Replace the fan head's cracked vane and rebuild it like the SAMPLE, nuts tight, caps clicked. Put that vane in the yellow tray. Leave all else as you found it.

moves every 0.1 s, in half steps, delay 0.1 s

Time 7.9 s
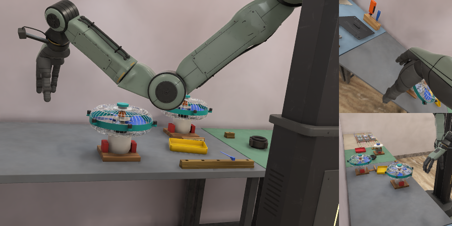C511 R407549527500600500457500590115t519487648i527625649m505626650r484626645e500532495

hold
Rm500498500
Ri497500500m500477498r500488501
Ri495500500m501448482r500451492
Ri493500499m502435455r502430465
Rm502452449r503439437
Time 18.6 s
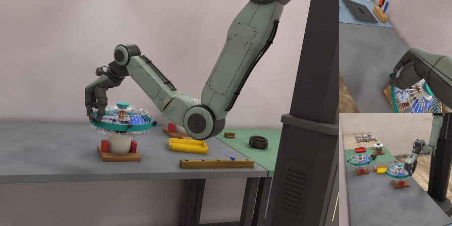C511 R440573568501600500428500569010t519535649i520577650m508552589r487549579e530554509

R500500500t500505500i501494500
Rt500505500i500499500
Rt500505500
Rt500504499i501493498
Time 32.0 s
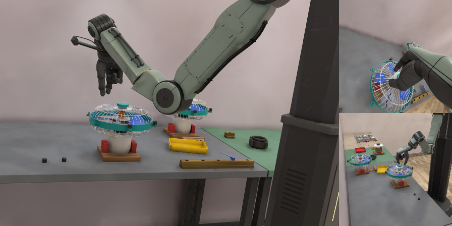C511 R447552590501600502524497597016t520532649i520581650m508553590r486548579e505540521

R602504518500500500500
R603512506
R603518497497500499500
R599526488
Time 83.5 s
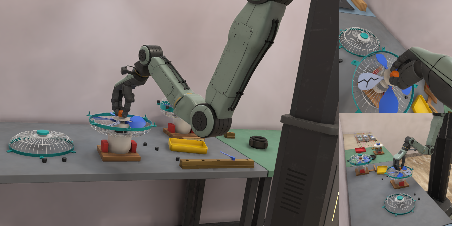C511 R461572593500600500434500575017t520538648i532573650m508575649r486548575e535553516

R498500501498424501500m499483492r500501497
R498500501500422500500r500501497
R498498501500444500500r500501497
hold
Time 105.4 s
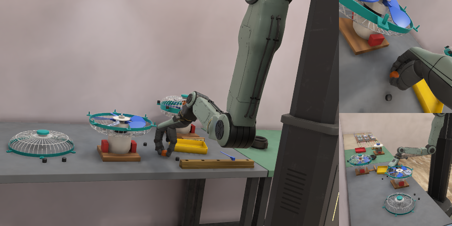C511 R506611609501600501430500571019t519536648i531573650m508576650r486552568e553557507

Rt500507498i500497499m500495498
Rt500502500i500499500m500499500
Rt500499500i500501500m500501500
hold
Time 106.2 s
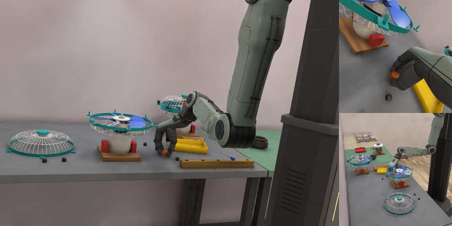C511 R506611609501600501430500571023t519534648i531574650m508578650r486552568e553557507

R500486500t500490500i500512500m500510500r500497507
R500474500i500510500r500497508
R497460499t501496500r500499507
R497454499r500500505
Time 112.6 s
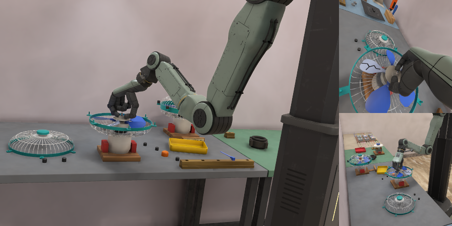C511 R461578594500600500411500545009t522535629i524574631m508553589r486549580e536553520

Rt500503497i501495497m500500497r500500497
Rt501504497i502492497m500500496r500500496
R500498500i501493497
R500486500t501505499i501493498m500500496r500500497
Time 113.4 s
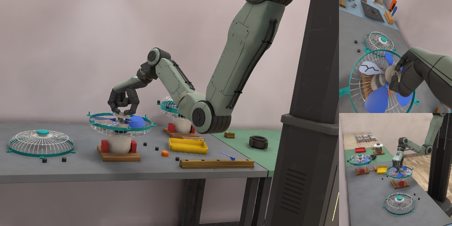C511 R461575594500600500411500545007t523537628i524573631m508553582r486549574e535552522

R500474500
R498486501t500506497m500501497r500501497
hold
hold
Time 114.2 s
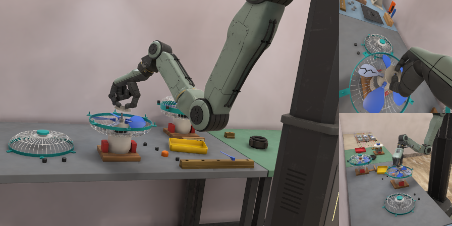C511 R461568594500600500411500545007t522536629i524572631m508554576r486551568e534551524

R560490513499500498500
R582498518
R592510520499502498500
R594520521498502496500
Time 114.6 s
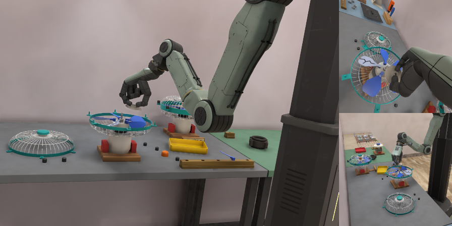C511 R473566597501600500411501545007t522536629i524572631m508554576r486551567e539552524

R594530521498502496500
R590536521498502496500
R589542519498502496500
R587544520498502496500
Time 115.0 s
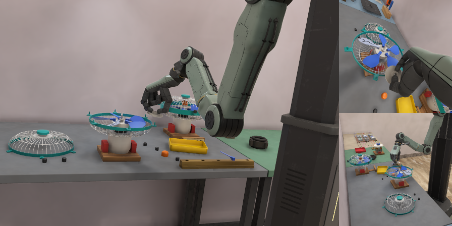C511 R494572602502600499411502546007t522536629i524572631m508554576r486551567e547554521

R585550519498502496500
R580554519498502496500
R578558518498504496500
R574562516
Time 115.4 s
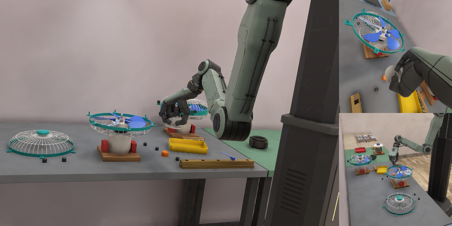C511 R511582605503600497412504547007t522537629i524572631m508554576r486551567e552555518

R571568515500502496500
R569572514500502496500
R560574513500502496500
R550574512
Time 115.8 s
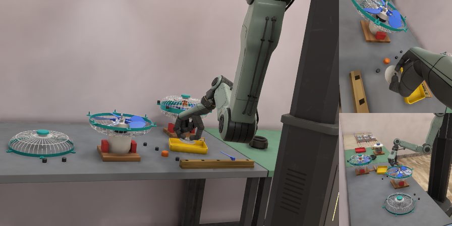C511 R530598609505600496413507549007t522537629i524572631m508554576r486551567e556556517

R533560509501502497500
R518546505
R505532502
R500520500
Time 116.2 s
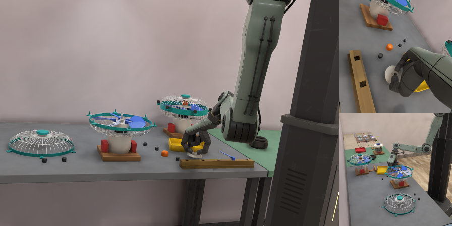C511 R537611611506600495414508550007t522537629i524572631m508554576r486551567e558556517

R499508498
hold
hold
hold
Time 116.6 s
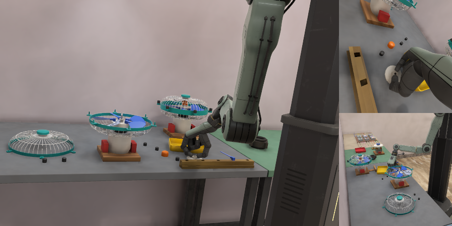C511 R538615611507600496414508550007t522537629i524572631m508554576r486551567e558556517

Rt502504498i501496498
Rt500501499i500499499
Rt500499500i500501500
hold
Rt500498500i500501500
Ri500501500
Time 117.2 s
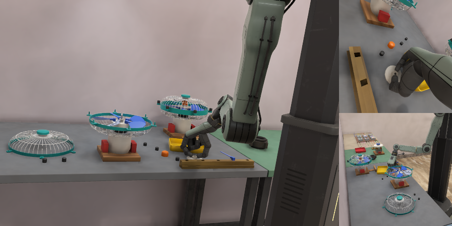C511 R538615611507600496414508550008t522536628i524573631m508554576r486551567e558556517

R500498500t500496500i500503500
R500496500t500494500i499508500m500499504r500499504
R500484500t500491502i499511500m500498508r500497507
R498470501t500493500i499510500m500498509r500497508
R493452499t500497500i499506500m500500507r500499507
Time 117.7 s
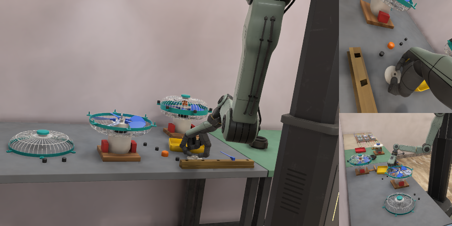C511 R538613611507600496414508550018t522529629i523580631m508552580r486550571e558556517

R484440494t500500499m500501506r500500505
R474438492r500500504
R470446492
R474460492
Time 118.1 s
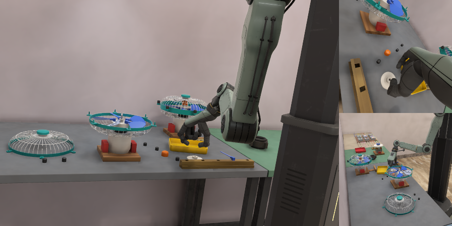C511 R534601610507600496414508550024t522526629i522586631m508552588r486548578e557556517

R482476495
R492490497
R497496499
hold
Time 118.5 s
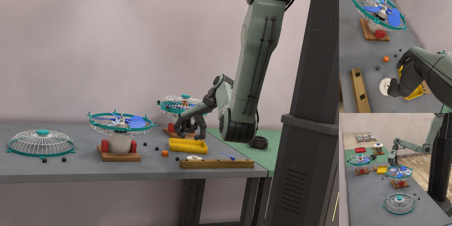C511 R530595609507600496414508550024t522526629i522586631m508553589r486548579e556556517

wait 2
Rt501498505i499504506
Rt500488515i497516516
Rt501473520i497530518
Rt498466513i499532510
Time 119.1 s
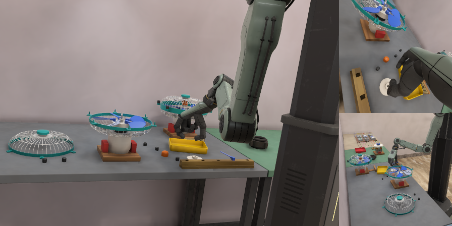C511 R530595609507600496414508550030t523523635i521592638m508553589r486548579e556556517

Rt498473504
Rt497486499i501509499
hold
hold
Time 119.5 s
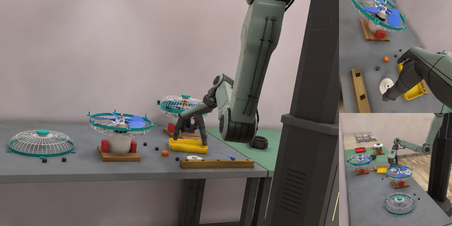C511 R530595609507600496414508550081t521489648i520624648m508553589r486548579e556556517

hold
R496492500t500501501i500498501
R490480498t500505501i500495501
R481470493500498500500t500508501i500492501
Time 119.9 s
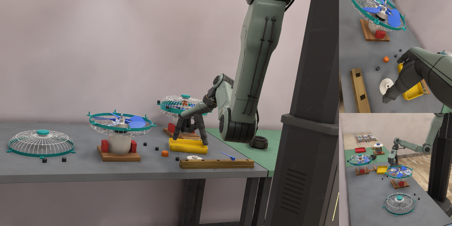C511 R530595609507600496414508550083t519487648i520625648m508553589r486548579e556556517

R473464491t500511501i500491501
R464458489501498502500t500510500i500490500
R456456488i500490500
R454456487499496503500t500504499i500489500
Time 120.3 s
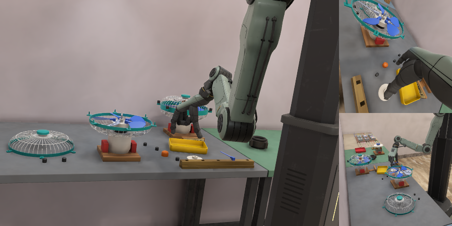C511 R524586607507600496413508549066t519498650i520614650m508553589r486548579e555555518

R453458485499496503500t500503498i500490500
R450460484501496502500t500506499i500489500
R448460485501496502500t500509500i500489500
R448462485502498504500t500510500i500489500
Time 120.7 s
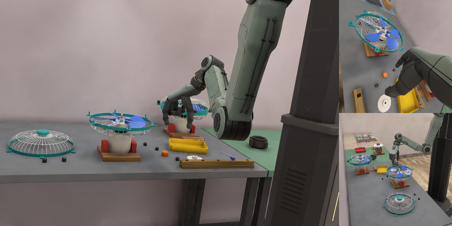C511 R513577604506600497412506547052t520505649i520600650m508553589r486548579e552555519

R446466484500498504500t500511500i500489500
R445468482499496503500t500511500i500489500
R443470483501496502500t500511500i500490500
R443472483502496504500t500511500i500496500
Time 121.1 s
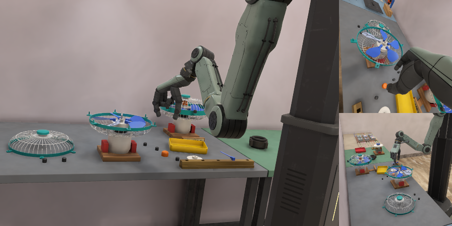C511 R501569600504600498411505545033t520517649i520586650m508553589r486548579e548554521

R443476483t500510500i500497500
R440480482501498502500t500501500i500499500
R439482480501496502500t500501499i501494499r500500499
R438484481500496504500t500501500i500499500r500500501
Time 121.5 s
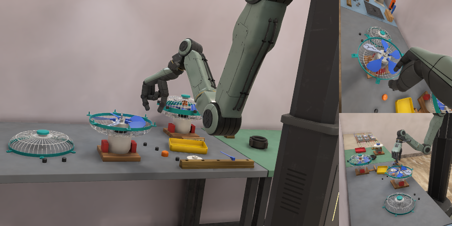C511 R490564597503600499410503543020t519528649i520581650m508553589r486548579e544553523

R439490483500496504500t500504500
R438498481r500500501
R438502481501498502500t500500501i499500500
R440510482502496504500t500504499i500495499r500500498
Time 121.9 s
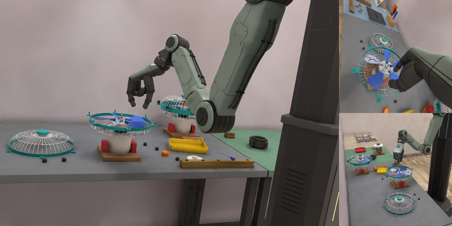C511 R474561592501600499409502540017t520530648i520580650m508553589r486548580e538552524

R446518484t500501500i500500501r500500499
R460526486501498502500t500503500i500501500
R473528491r500500501
R487526495t500501500
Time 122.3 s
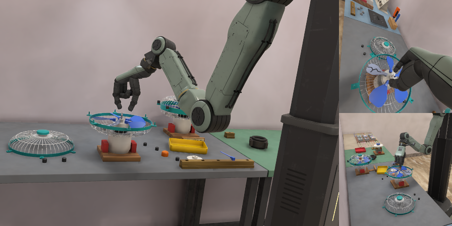C511 R462565589500600500408500539015t520532648i520579650m508553589r486548579e535552522

R495518498
R499510498501498502500
hold
R500500500
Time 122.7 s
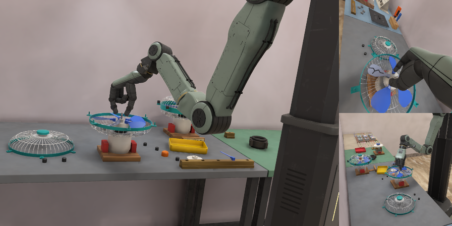C511 R460569588500600500407500538014t520533649i520579650m508553589r486548580e536553520

hold
R500502500
R496516497500498500500
R494528492500496500500t500501500i500499500
R494532492500494500500t499505500i500496500
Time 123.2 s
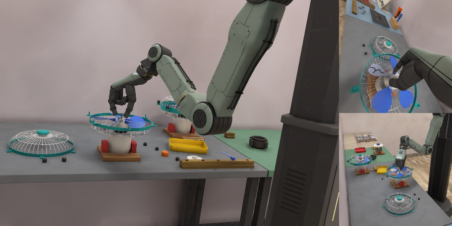C511 R460572588499600500407499537014t520533649i520579650m508553589r486548580e536553520

R493528495500494500500
R496516497t500504500i501496500
R499506498t500504500i500496500
Rt500504500i500496500
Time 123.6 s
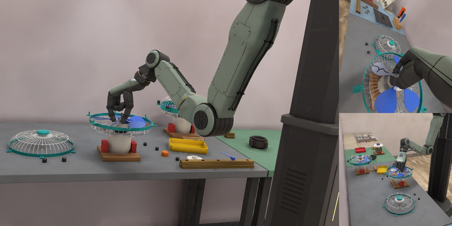C511 R459577587500600500406500534007t519538649i521575650m508553589r486548580e537553518

Rt500504500i500496500
Rt500504500i500496500
Rt500504500i500496500
Rt500504500i500495500
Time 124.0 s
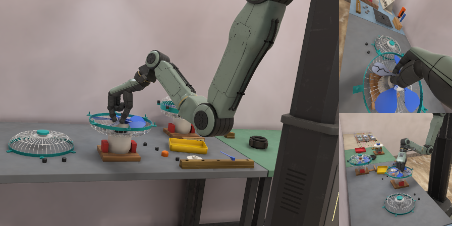C511 R459577586499600500406499534001t519542649i521571650m508553589r486548580e537553518

Rt500502499i500497499
Rt501507497i501493497m500500498r500500497
Rt501512495i502489495m500500496r500500496
Ri502489496
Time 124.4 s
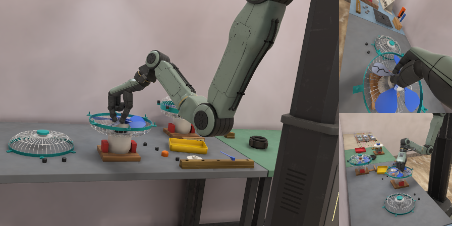C511 R459577586499600500406499534000t519543649i521569650m508553589r486548579e537553518

Rm500500496r500500496
R499498503494500501500m500500496
R501496506487500502500t502511497m500500496r500500497
R500488504m500500496r500501497
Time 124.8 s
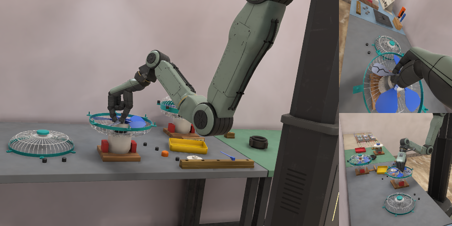C511 R459577587499600498406500534000t519544648i522569650m508553583r486548574e537553519

R501480502
R502476499m500500496r500501497
R500474500
R500470500m500501497r500501497
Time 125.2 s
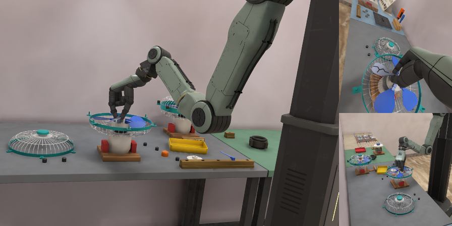C511 R459573587499600495406501534000t520544648i522569650m508553579r486549571e535552521

R498470501
R500482500
Rm500500499r500502499
hold
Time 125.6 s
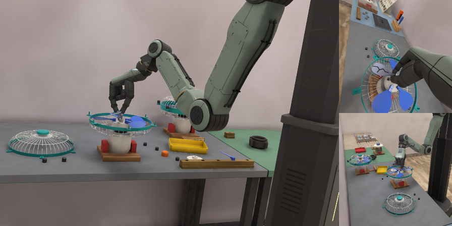C511 R459567587499600495406501534000t520544648i522569650m508554576r486550568e534551523

hold
R503480501500506500500
R510458506503512501500
R528444517506518499500
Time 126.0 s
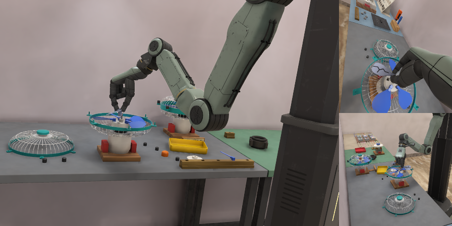C511 R459564587498600495407500537000t520544648i522569650m509554576r486552567e534551524

R550446531508524498500
R571462546509530500500
R583484553509534500500
R585504557511536499500
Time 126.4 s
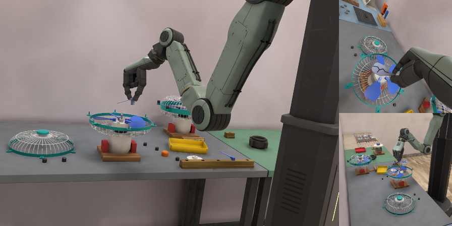C511 R472555596498600502416497555000t520544648i522569650m509554576r486552567e536551525

R583518553512536497500
R580528550512536497500
R577534550513536498500
R574540549513536498500
